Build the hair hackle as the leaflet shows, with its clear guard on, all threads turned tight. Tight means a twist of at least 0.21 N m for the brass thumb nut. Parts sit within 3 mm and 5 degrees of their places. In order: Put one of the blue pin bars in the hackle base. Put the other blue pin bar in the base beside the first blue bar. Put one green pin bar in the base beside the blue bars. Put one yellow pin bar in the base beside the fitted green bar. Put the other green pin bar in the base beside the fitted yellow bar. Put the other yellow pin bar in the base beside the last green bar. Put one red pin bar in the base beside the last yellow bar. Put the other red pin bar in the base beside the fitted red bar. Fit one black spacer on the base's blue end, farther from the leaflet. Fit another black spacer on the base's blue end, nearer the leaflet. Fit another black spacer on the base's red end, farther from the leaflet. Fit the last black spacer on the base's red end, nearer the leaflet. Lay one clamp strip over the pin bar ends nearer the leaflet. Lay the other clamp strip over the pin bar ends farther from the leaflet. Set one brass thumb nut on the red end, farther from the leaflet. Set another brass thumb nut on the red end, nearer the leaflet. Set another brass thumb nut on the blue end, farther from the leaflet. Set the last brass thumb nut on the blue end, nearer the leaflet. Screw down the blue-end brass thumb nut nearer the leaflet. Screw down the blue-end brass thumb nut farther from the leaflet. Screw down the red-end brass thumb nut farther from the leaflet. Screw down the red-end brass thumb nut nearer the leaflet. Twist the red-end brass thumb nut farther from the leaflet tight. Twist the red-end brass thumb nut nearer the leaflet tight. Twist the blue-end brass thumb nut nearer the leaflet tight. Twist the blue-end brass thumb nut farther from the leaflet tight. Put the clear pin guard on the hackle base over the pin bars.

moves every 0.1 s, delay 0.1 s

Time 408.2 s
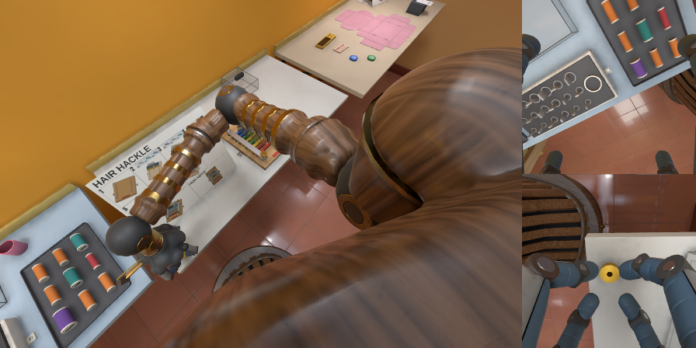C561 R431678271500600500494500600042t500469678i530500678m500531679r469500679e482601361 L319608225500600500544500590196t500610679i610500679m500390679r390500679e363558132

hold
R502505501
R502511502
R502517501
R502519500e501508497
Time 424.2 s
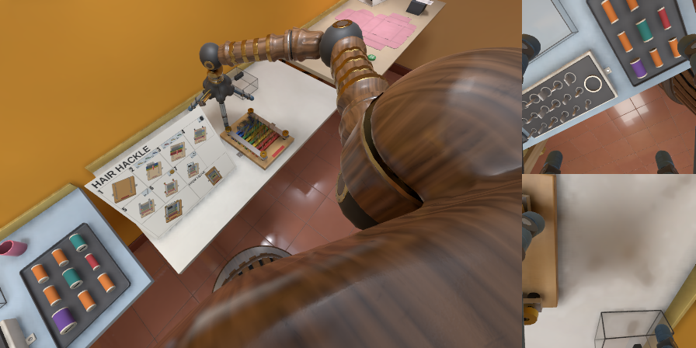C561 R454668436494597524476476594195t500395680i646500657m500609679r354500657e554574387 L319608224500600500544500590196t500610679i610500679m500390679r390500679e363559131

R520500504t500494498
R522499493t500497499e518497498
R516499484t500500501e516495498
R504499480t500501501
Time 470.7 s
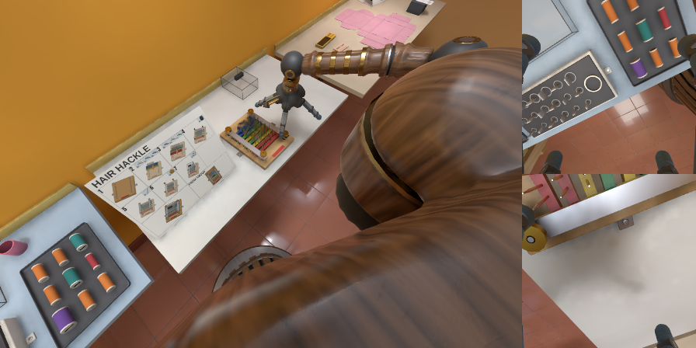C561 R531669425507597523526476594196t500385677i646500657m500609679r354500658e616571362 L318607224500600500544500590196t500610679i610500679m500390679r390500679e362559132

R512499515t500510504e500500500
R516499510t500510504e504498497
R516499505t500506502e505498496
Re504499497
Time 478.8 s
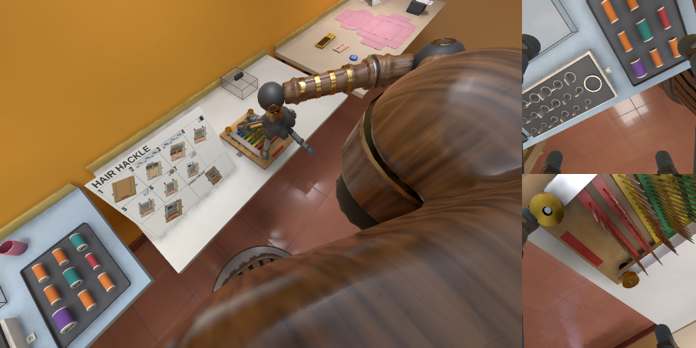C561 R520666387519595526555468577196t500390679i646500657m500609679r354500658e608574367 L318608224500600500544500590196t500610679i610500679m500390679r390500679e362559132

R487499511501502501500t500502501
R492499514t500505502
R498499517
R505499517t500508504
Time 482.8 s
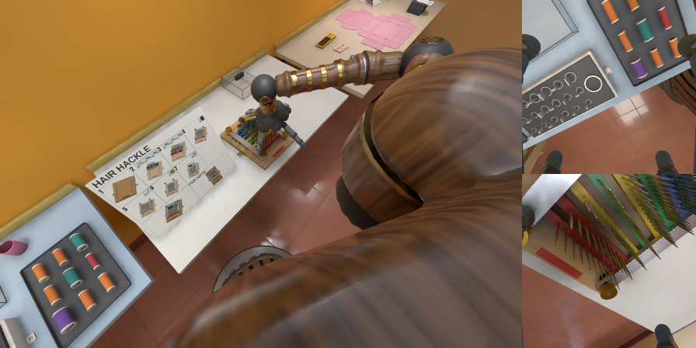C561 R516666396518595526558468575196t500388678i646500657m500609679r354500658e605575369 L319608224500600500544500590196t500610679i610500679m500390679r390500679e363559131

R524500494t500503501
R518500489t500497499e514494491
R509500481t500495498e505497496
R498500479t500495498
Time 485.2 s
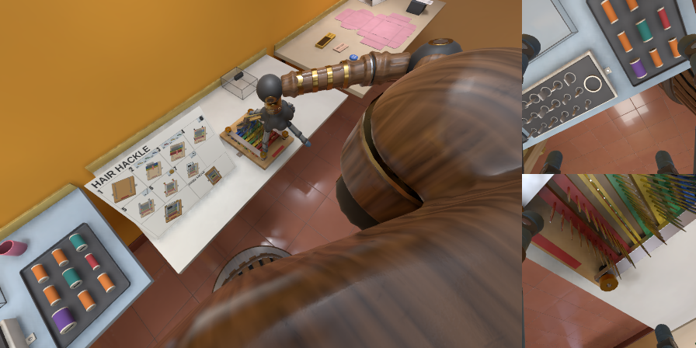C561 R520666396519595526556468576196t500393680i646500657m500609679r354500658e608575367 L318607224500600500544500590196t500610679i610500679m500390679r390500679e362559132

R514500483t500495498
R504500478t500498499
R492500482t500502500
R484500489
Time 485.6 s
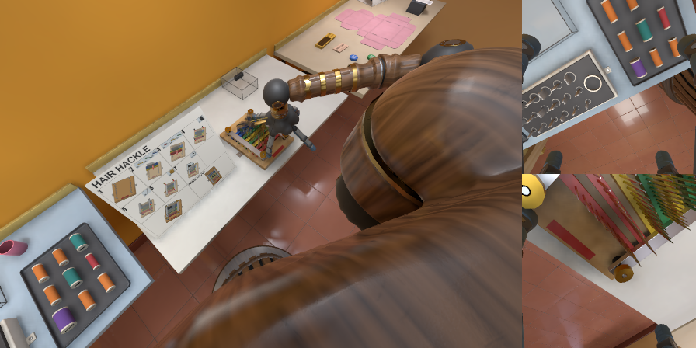C561 R524666390519595527556468576196t500387678i646500657m500609679r354500658e612574364 L318607224500600500544500590196t500610679i610500679m500390679r390500679e362559132

R482500497t500502501
R483499502
R485499508t500502501e483500511
R489500512
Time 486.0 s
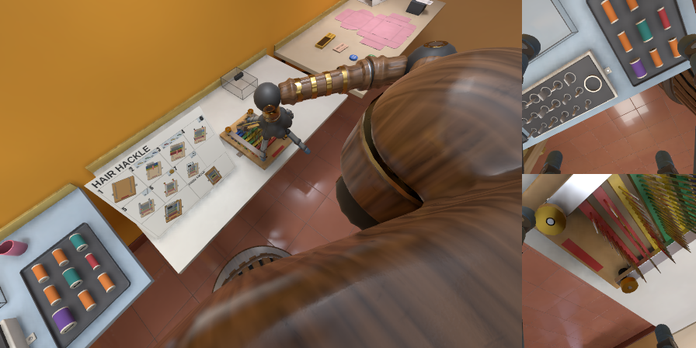C561 R517666387519595526554468577196t500387677i646500657m500609679r354500658e605576369 L318608224500600500544500590196t500610679i610500679m500390679r390500679e362559132

R495499516t500506503
R502499517t500508503
R508500516t500510504
R514500513t500512504
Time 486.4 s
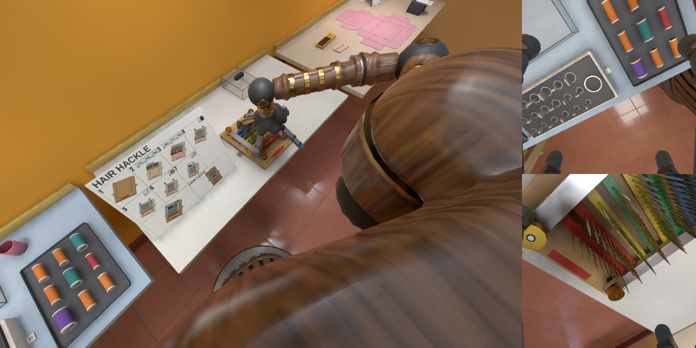C561 R514666392519595526555468577196t500383676i646500657m500609679r354500658e603576371 L319608224500600500544500590196t500610679i610500679m500390679r390500679e362559132

R518500507t500513505
R519500501t500511503
R513500498
Rt500498499
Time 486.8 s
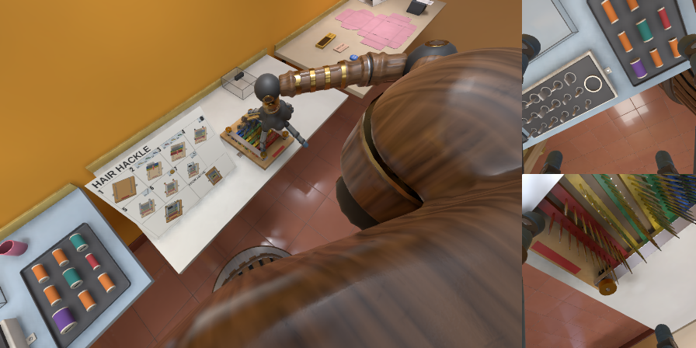C561 R519667396518595526557468575194t500396681i646500657m500609679r354500658e607576367 L319608224500600500544500590196t500610679i610500679m500390679r390500679e362559131

Rt500494498
Rt500493498
R501500500
Rt500495499
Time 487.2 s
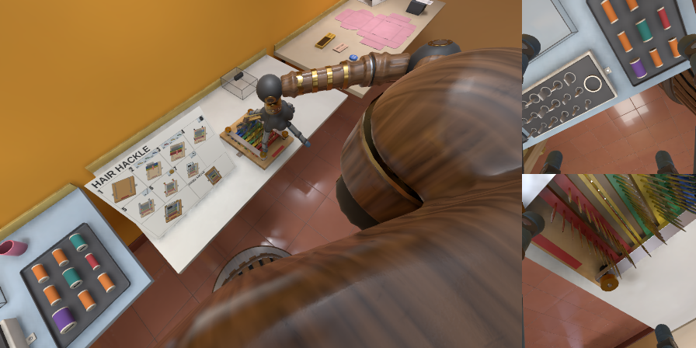C561 R520667396519595526556468576196t500394680i646500657m500609679r354500658e607575367 L318608224500600500544500590196t500610679i610500679m500390679r390500679e362559132

R506500497t500495498
R514500494t500494498e509494494
R516500488
R510499479
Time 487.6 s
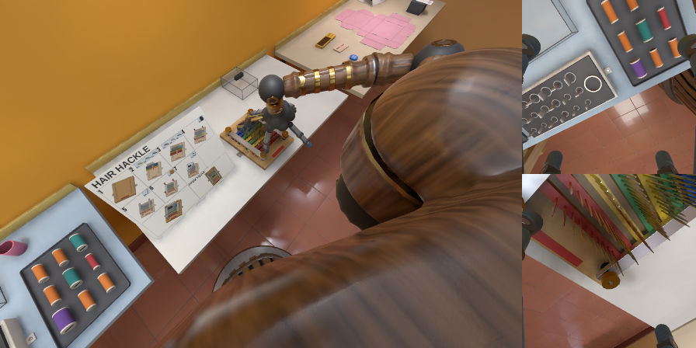C561 R522667395519595526556468576196t500391679i646500657m500609679r354500658e610574366 L318608224500600500544500590196t500610679i610500679m500390679r390500679e362559131

R499499478t500499500
R488500486t500502501
R482500494
R482500499e480504513
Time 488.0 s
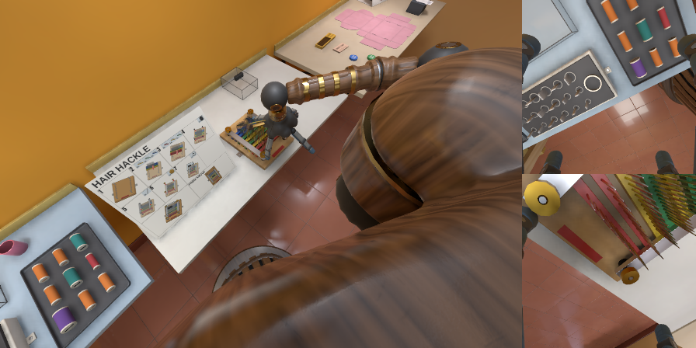C561 R522666387519595527556468576196t500388678i646500657m500609679r354500658e610576366 L318607224500600500544500590196t500610679i610500679m500390679r390500679e362559132

R484499505t500501500e482500512
R486499511t500503501
R491499515t500505501
R499500517t500507502
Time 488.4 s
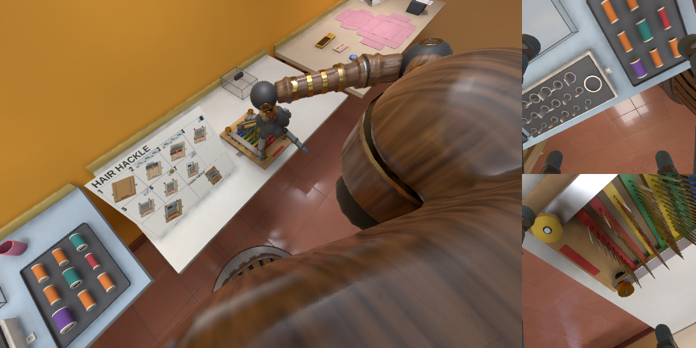C561 R515666388519595526554468578196t500385677i646500657m500609679r354500658e603576370 L318607224500600500544500590196t500610679i610500679m500390679r390500679e362559132

R506500516t500509503
R511500514t500511504
R516499511t500514505
R519500505t500515506
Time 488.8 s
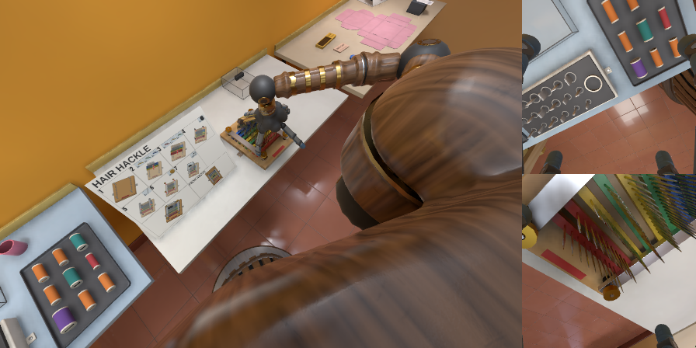C561 R515666394518595526556469576196t500382675i646500657m500609679r354500658e604576370 L319608224500600500544500590196t500610679i610500679m500390679r390500679e362559132

R518501501t500517506
R515501500t500519507
Rt500516505e499490502
Rt500509503
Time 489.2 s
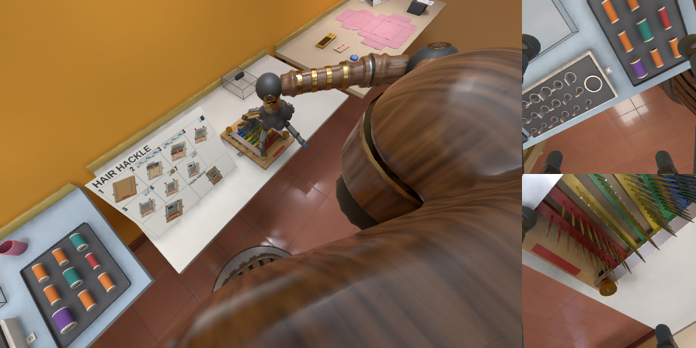C561 R519666396518595526560469574196t500392679i646500657m500609679r354500658e608577367 L319608224500600500544500590196t500610679i610500679m500390679r390500679e363558131

Rt500494498
R505499498t500490497
R514500495t500491497
R516500489
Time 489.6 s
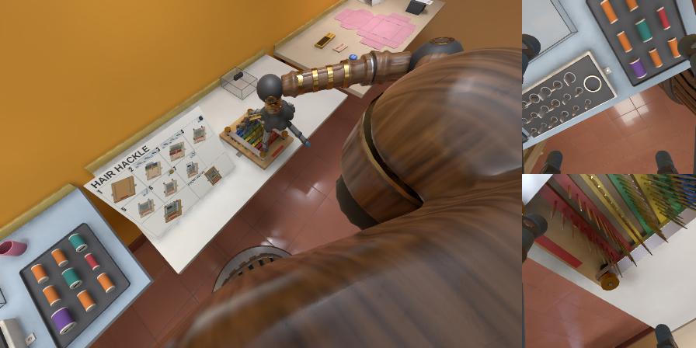C561 R521666395519595526556468576195t500395680i646500657m500609679r354500658e608574367 L318607224500600500544500590196t500610679i610500679m500390679r390500679e362559132

R510499480t500498499
R498499478t500499500
R487500485
R482500494e481505513
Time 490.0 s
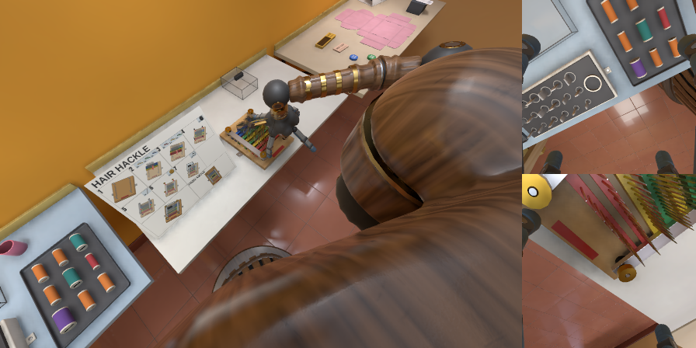C561 R524666388518595527556468576196t500391679i646500657m500609679r354500658e612575364 L318607224500600500544500590196t500610679i610500679m500390679r390500679e362559132

R482500500e479501514
R483500505e484503511
R484499511e485504509
R491499515
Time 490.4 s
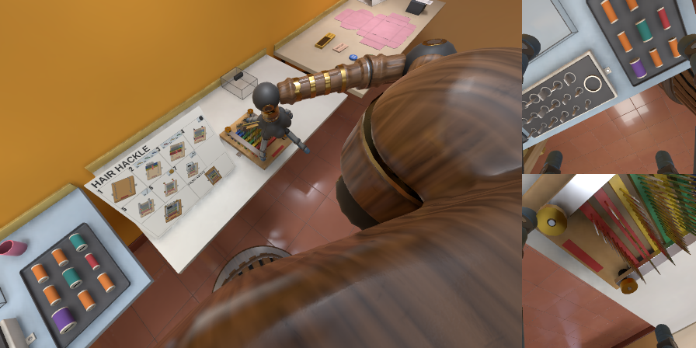C561 R516667387519595526554468578196t500387678i646500657m500609679r354500658e604576370 L318607224500600500544500590196t500610679i610500679m500390679r390500679e362559132

R498500518t500506502
R505500517
R512499515t500510504
R516499510t500511504
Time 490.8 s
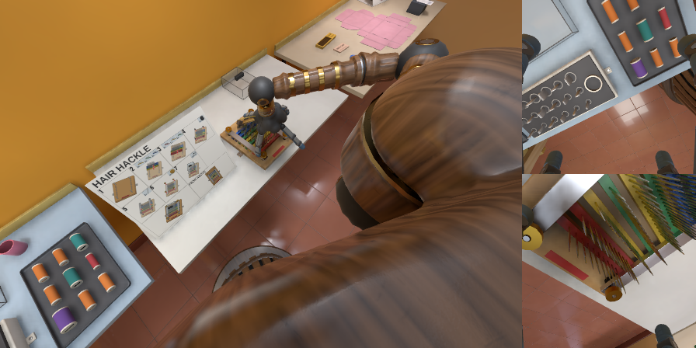C561 R514666393519595526555468577196t500383676i646500657m500609679r354500658e603576371 L319608224500600500544500590196t500610679i610500679m500390679r390500679e362559132

R519500506t500516506
R518500503t500521508
R515501499t500521507
Rt500522508
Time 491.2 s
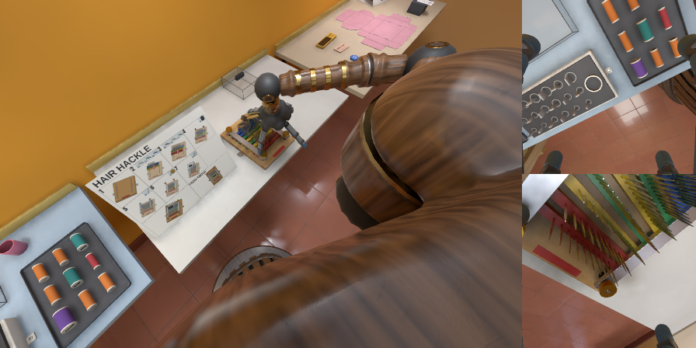C561 R518666396517595526560469574196t500381675i646500657m500609679r354500658e608577367 L319608224500600500544500590196t500610679i610500679m500390679r390500679e363559131

Rt500507502
Rt500493498
Rt500489497
hold
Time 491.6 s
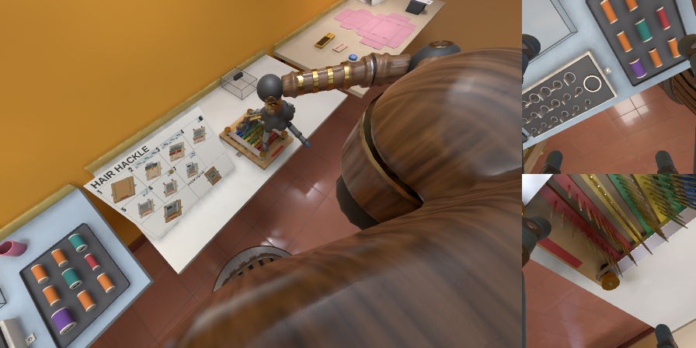C561 R520666396519595526556468576190t500400682i646500657m500609679r354500658e607576367 L318607224500600500544500590196t500610679i610500679m500390679r390500679e362559132

R499499500
R498499500t500496498
Rt500495498
Rt500494498
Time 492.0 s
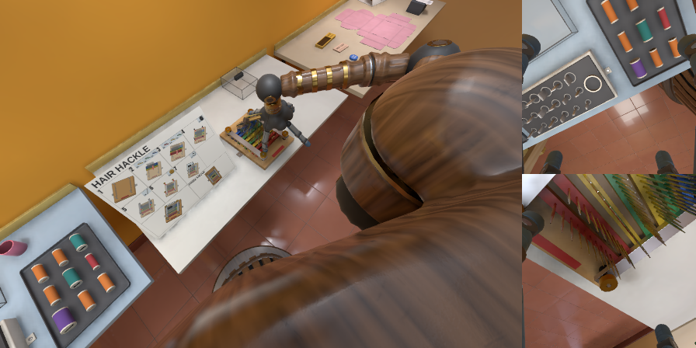C561 R519666396519595526555467577196t500394680i646500657m500609679r354500658e607575368 L318607224500600500544500590196t500610679i610500679m500390679r390500679e362559132

Rt500494498
Rt500493497
R500499501t500493497
R501496504t500492497e500495501
R501488504e501490501
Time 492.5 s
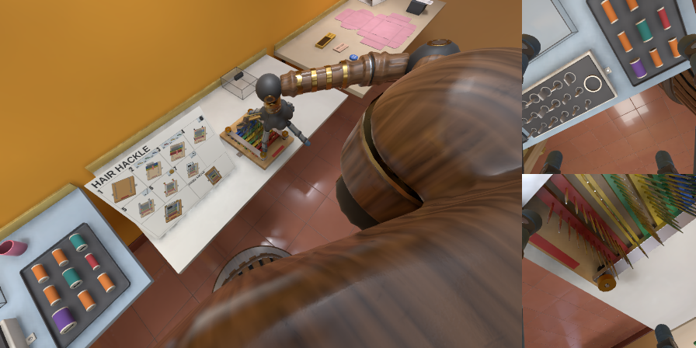C561 R519666397519595527555467577196t500391679i646500657m500609679r354500658e607575368 L318607224500600500544500590196t500610679i610500679m500390679r390500679e362559132

R501478502e501486501
R501472500t500502501
R501472499500500500500t500504502
R501477499
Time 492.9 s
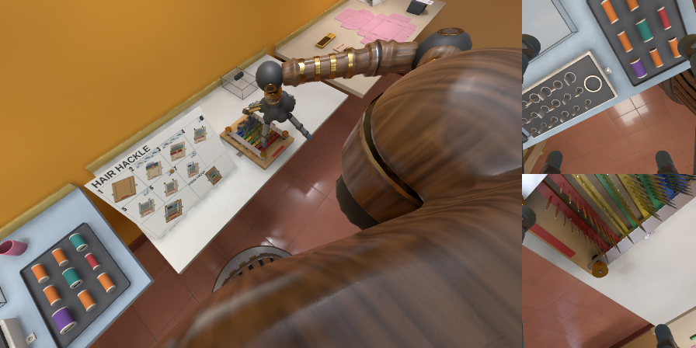C561 R520656398519595527556467577196t500387678i646500657m500609679r354500658e608569368 L318607224500600500544500590196t500610679i610500679m500390679r390500679e362559132

R502484500t500502501
R502491500t500501500
hold
R501499500
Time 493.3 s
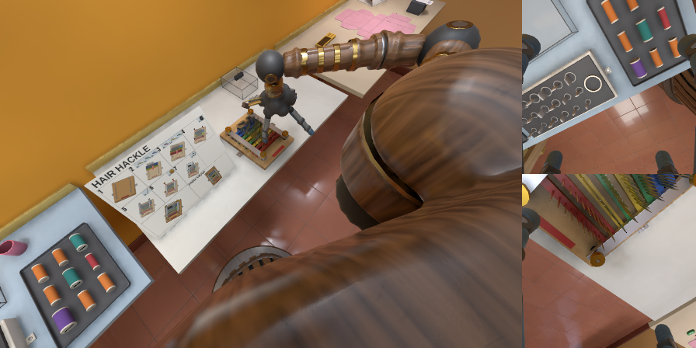C561 R520650398519595526555468577196t500390679i646500657m500609679r354500658e609566367 L318607224500600500544500590196t500610679i610500679m500390679r390500679e362559132

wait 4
R503500499
R504500499
hold
hold
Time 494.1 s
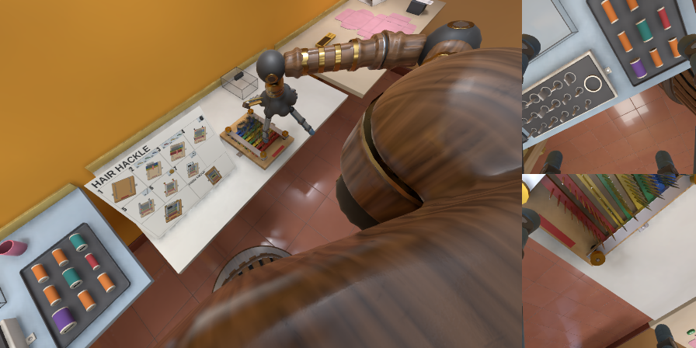C561 R520650398519595526555467577196t500390679i646500657m500609679r354500658e609566367 L318607224500600500544500590196t500610679i610500679m500390679r390500679e362559132

hold
Ri499500501r501500501
Ri491500507r509500507
Ri478500515r522500515
Ri469500518r531500518
Ri472500514r528500514
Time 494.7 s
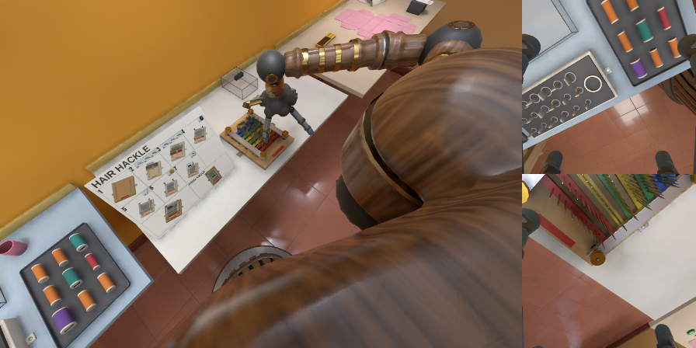C561 R520650398519595526555467577196t500390679i637500664m500609679r363500665e609566367 L318607224500600500544500590196t500610679i610500679m500390679r390500679e362559132

Ri483500508
hold
hold
hold
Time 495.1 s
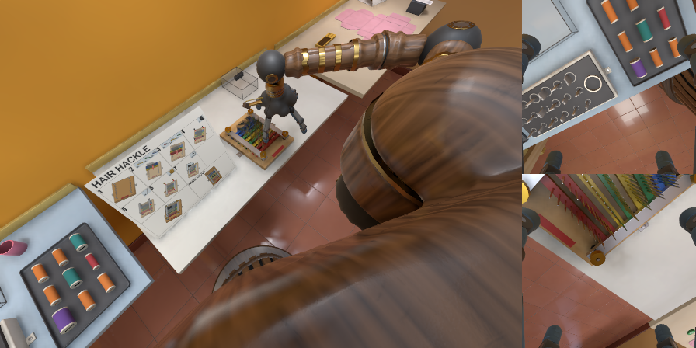C561 R520650398519595526555467577196t500390679i611500678m500609679r390500678e609566367 L318607224500600500544500590196t500610679i610500679m500390679r390500679e362559132

Rt500500499i495500501m500497500r506500501
Rt500523507i483500505m500483505r517500505
Rt500526508i483500505m500483505r517500505
Rt500526507i483500504m500483504r517500504
Rt500527504i483500503m500483503r517500503
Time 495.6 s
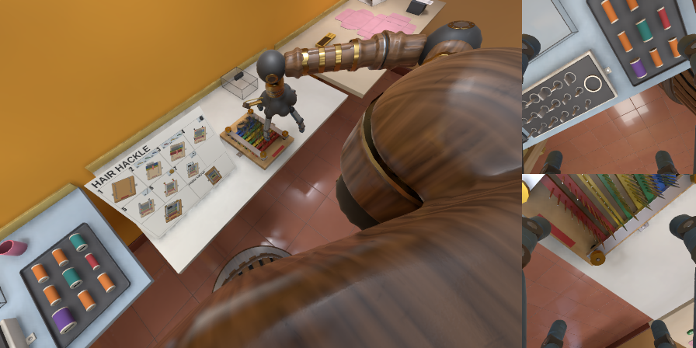C561 R520650398519595526555467577171t500408684i598500682m500598683r403500682e609566367 L318607224500600500544500590196t500610679i610500679m500390679r390500679e362559132

Rt500527502i483500502m500483502r517500502
Rt500527500i483500501m500483501r517500501
Rt500526498i483500501m500483501r517500501
Rt500520497i483500500m500483500r517500500
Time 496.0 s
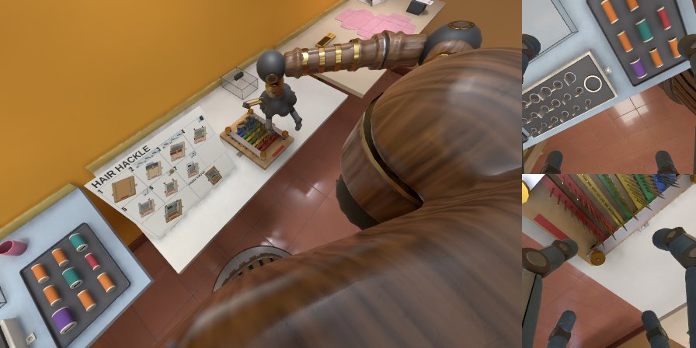C561 R520650398519595526555467577118t500440688i578500685m500578686r423500685e609566367 L318607224500600500544500590196t500610679i610500679m500390679r390500679e362559132

Rt500516495i483500499m500483499r517500499
Rt500511495i483500499m500483499r517500499
Rt500510495i483500498m500483498r517500498
Rt500507496i483500497m500483497r516500497
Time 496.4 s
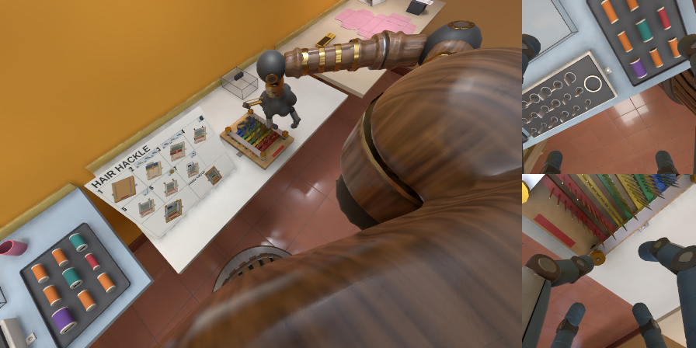C561 R520650398519595526555467577075t500463683i558500685m500558685r443500684e609566367 L318607224500600500544500590196t500610679i610500679m500390679r390500679e362559132

R502498500499499501500i484500496m500484496r516500496e502495499
R505498501497498502500i485500496m500484495r515500496
R508506502494497504500i487500496m500487496r513500497
R510516503492495506500i491500498
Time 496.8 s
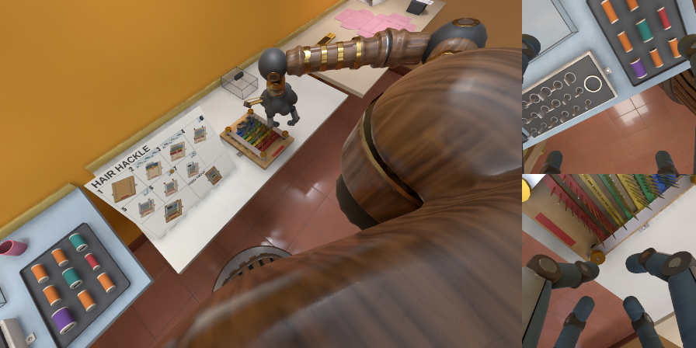C561 R521650398517595525555470578048t500471679i539500681m500538681r462500681e611564366 L318607224500600500544500590196t500610679i610500679m500390679r390500679e362558132

R513525504489494507500
R515530505488494508500
R513530504489494507500e513520486
R510527503491495505500e506516492
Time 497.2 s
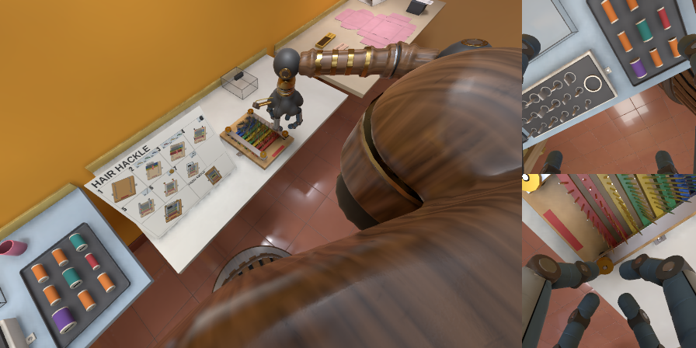C561 R526660399506599510550488586040t500470679i530500679m500530679r470500679e619572359 L318607224500600500544500590196t500610679i610500679m500390679r390500679e362559132

R507520502494497503500e503514495
R504513500497498502500e502508497
R502506500
hold
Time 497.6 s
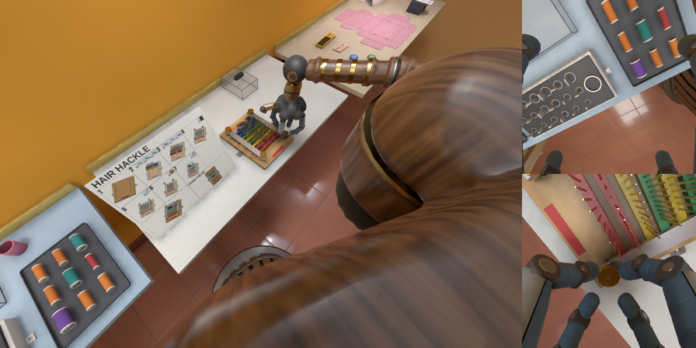C561 R528670400500600500545500589040t500470679i530500679m500530679r470500679e621578356 L318607224500600500544500590196t500610679i610500679m500390679r390500679e362559132

hold
hold
hold
R501505499
R500510499
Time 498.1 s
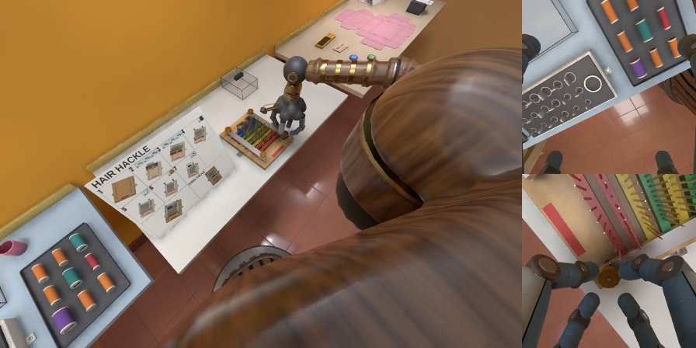C561 R528670400500600500545500589040t500470679i530500679m500530679r470500679e621578356 L318607224500600500544500590196t500610679i610500679m500390679r390500679e362559132

R500511499
R501509499
R502505499
hold
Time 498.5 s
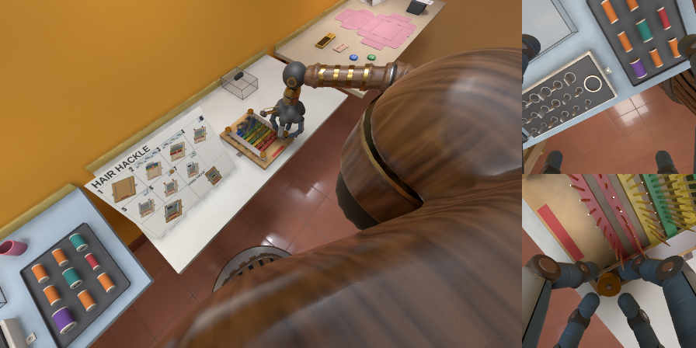C561 R528675400500600500545500589040t500470679i530500679m500530679r470500679e620581356 L318607224500600500544500590196t500610679i610500679m500390679r390500679e362559132

hold
hold
Rt500505500i495500500m500495500r505500500
hold
Rt500505500i495500500m500495500r505500500
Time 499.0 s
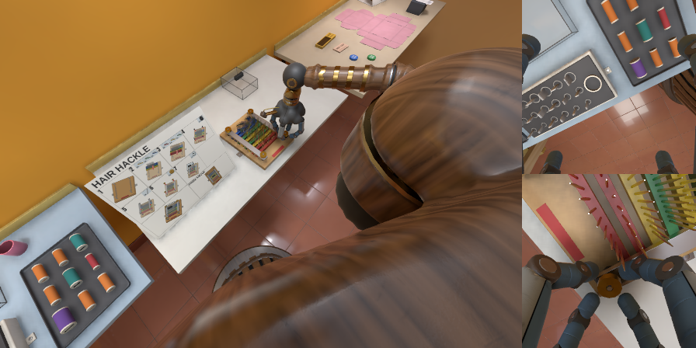C561 R528675400500600500545500589038t500471679i529500679m500529679r471500679e620582356 L318607224500600500544500590196t500610679i610500679m500390679r390500679e362559132

Rt500506500i494500500m500495500r505500500
Rt500505500i495500500m500495500r505500500
Rt500503500i494500500m500495500r505500500
Rt500500499i500500499m500499500r506500500
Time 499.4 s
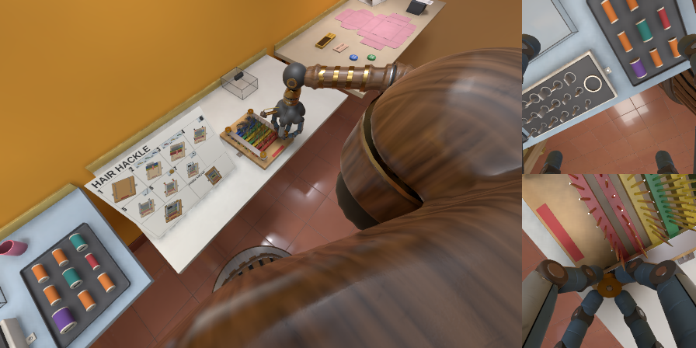C561 R528675400500600500545500589027t500478680i524500680m500524679r477500679e620582356 L318607224500600500544500590196t500610679i610500679m500390679r390500679e362559132

Rt500509495i488500493m500489494r511500494
Rt500517491i477500487m500479487r521500487
Rt500517491i476500486m500478487r521500486
Rt500515492i478500488m500480489r519500489
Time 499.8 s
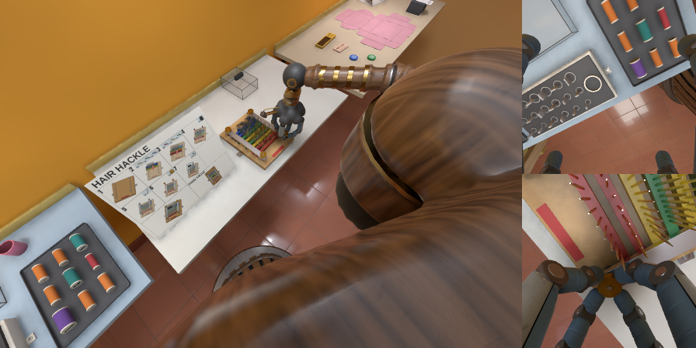C561 R528675400500600500545500589024t500479679i523500679m500522679r479499679e620582356 L318607224500600500544500590196t500610679i610500679m500390679r390500679e362559132

hold
hold
hold
R500499500500503500500
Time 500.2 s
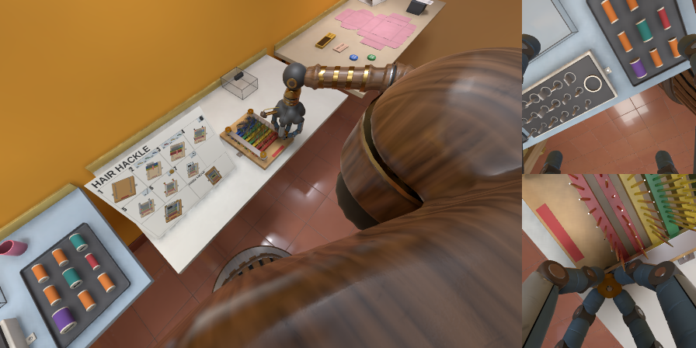C561 R528675400500600500545500589023t500479679i522500679m500522678r479499678e620582356 L318607224500600500544500590196t500610679i610500679m500390679r390500679e362559132

R500499500500507500500
R501499500500509500500
R501499500500510500500t500517491i476500487m500477487r522500487
R501499500500511500500t500519490i473501484m500475485r525499485
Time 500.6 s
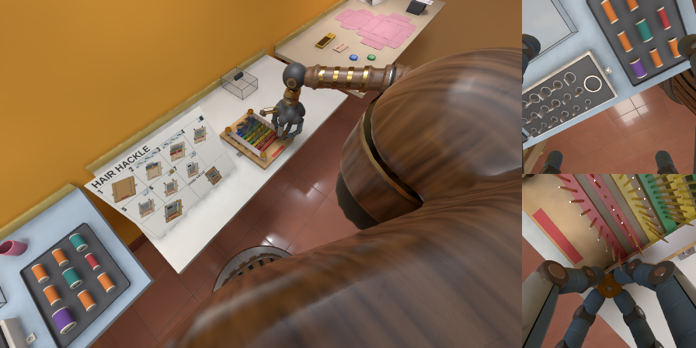C561 R528675400500600500553500585023t500479679i522499679m501522678r479500679e620583355 L318607224500600500544500590196t500610679i610500679m500390679r390500679e362559132

R500499500500511500500t500521488i470502482m499472483r527498483e500502500
R500499500500509500500m497472483
Ri470503482
Rr527497483
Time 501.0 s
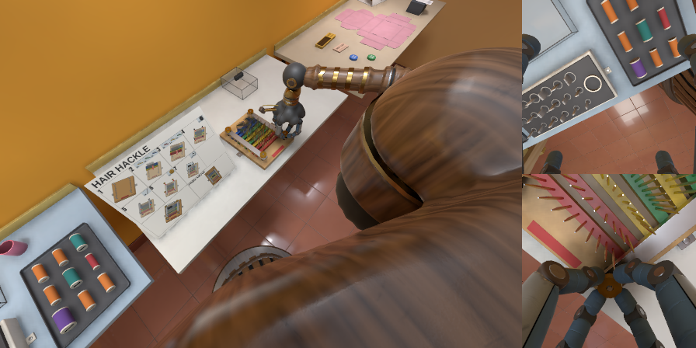C561 R528675400500600500565500576023t500479679i522498679m502522678r480501678e620584355 L318607224500600500544500590196t500610679i610500679m500390679r390500679e362559132

hold
hold
R501499500501504500500
R501499500501508500500i471504482r527496482
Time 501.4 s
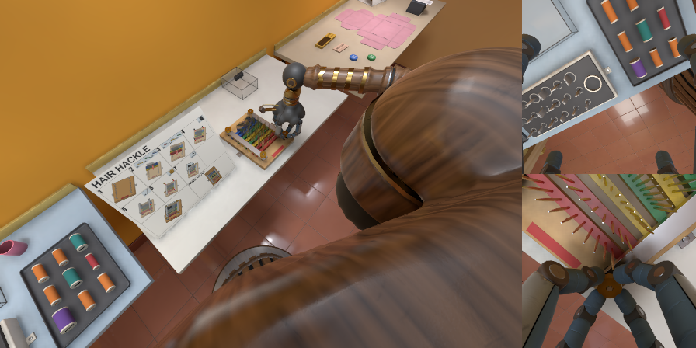C561 R528675400500600500566500575023t500479679i522499679m501522678r480501678e620584355 L318607224500600500544500590196t500610679i610500679m500390679r390500679e362559132

R501499500500509500500
R501499500500509500500
Ri471505482m495472482r526494483
hold
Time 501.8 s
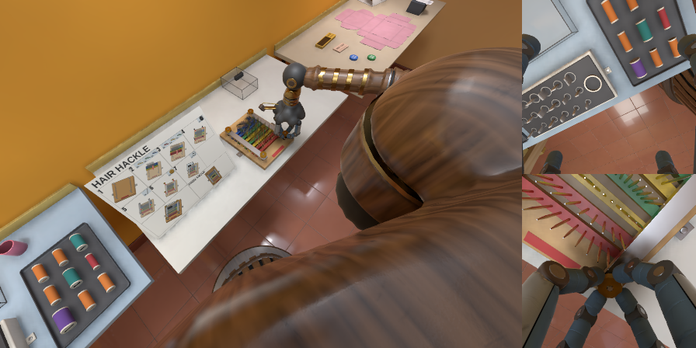C561 R528675400500600500574500567023t500479679i522497679m503522678r480502678e620586354 L318607224500600500544500590196t500610679i610500679m500390679r390500679e362559132

Rt501520488i471507482m493472482r526492483
hold
R500499500500502500500
R500499500500506500500t501520488i471508482m493472483r526492483e500499501
R501499500500509500500
R501499500500510500500t501520488i471509482m492472482r526490483
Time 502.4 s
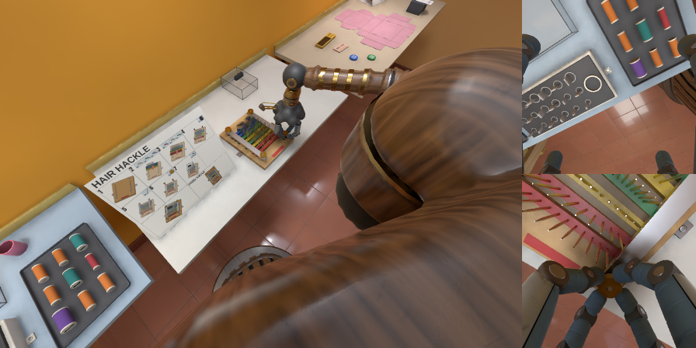C561 R528675400500600500576500565023t500479679i522497679m503522678r480502678e620586354 L318607224500600500544500590196t500610679i610500679m500390679r390500679e362559132

R501499500500510500500
R501499500500507500500t501520488i471511482m490472482r526489483
hold
Rt501520489i471512482m489472483r526488483
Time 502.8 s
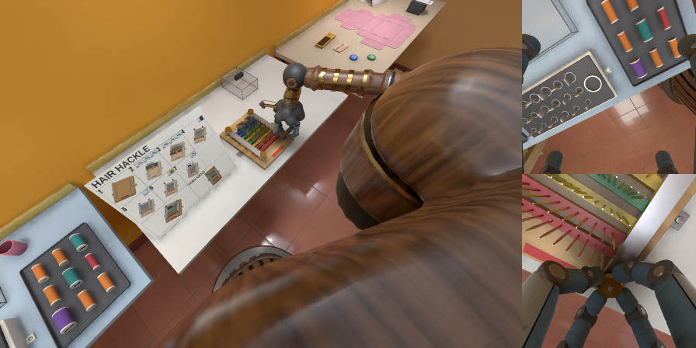C561 R528675400500600500583500556023t500479679i522497679m504522678r480502678e620587354 L318607224500600500544500590196t500610679i610500679m500390679r390500679e362559132

Rt501520489r526487483
Rt501515492i477504487m496478488r521495488
Rt500505497i492503496m497492496r507497496
Rt500499500i501500500m500501500r499500500
Rt500499500i501501500
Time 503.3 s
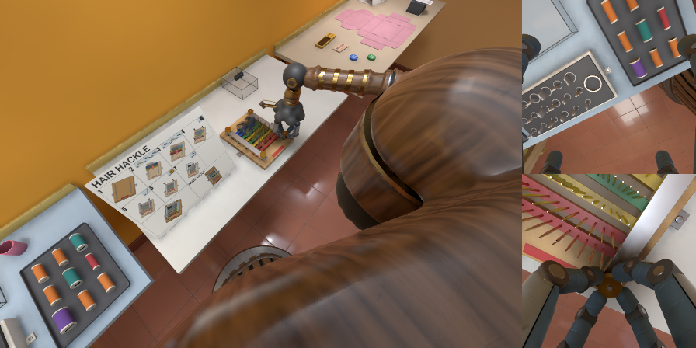C561 R528675400500600500583500556024t500478679i523496679m504522678r480503678e620587354 L318607224500600500544500590196t500610679i610500679m500390679r390500679e362559132

Rt500499500i501501500m499502500r498499500
Rt500499499i502501499m499502499r498499499
Rt500495499i505502500m499506500r495499500
Rt500494499i506503500m498506500r494498500
